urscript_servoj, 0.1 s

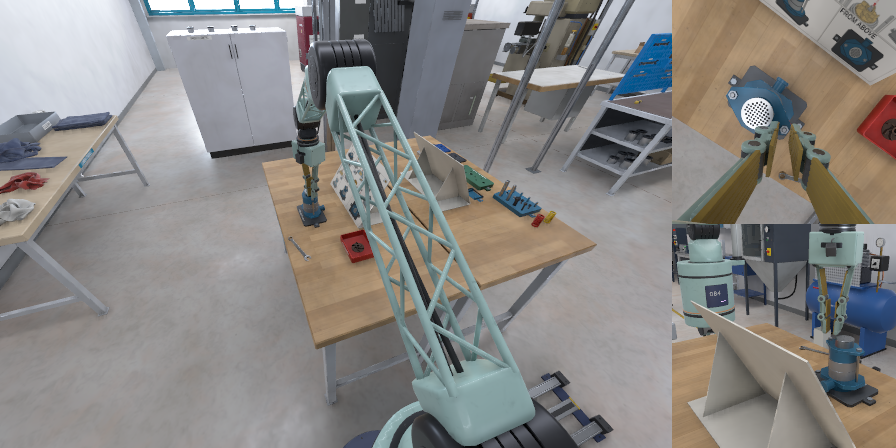R joints 3 60 63 0 57 -120, 1031 -47 174, -1 0 -100, -89 -46 1, 18. Torso joints 281. Camera 59 182 858, 70 -25 -66, -34 -94 0
servoj([0.0464, 1.0506, 1.1021, -0.0033, 0.9944, -2.0879])
rq_move(230)
set_torso([0.281])

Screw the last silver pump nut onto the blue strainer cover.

servoj([0.0489, 1.0490, 1.1057, 0.0051, 0.9900, -2.4267])
